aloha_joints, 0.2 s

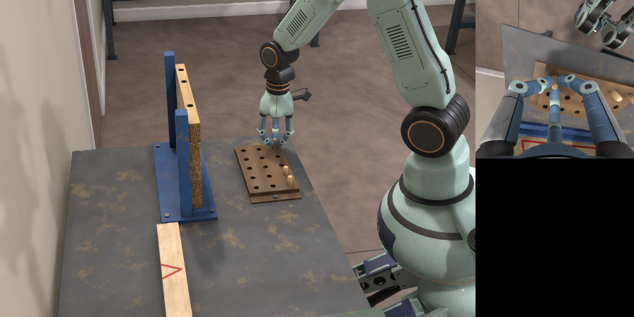R joints 36 12 124 12 34 -130, 293 -223 43, 0 0 -100, 10 100 0, 7, tips 0 -11 146, 10 6 146, -10 6 146. Torso joints 142. Base. Camera 422 1109 876, -2 -83 -56, -100 2 1
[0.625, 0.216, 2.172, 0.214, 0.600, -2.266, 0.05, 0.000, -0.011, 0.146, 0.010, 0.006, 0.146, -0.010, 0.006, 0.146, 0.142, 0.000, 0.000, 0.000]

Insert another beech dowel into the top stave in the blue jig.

[0.621, 0.169, 2.133, 0.190, 0.683, -2.232, 0.00, 0.000, 0.000, 0.140, -0.005, -0.003, 0.136, 0.005, -0.003, 0.136, 0.142, 0.000, 0.000, 0.000]
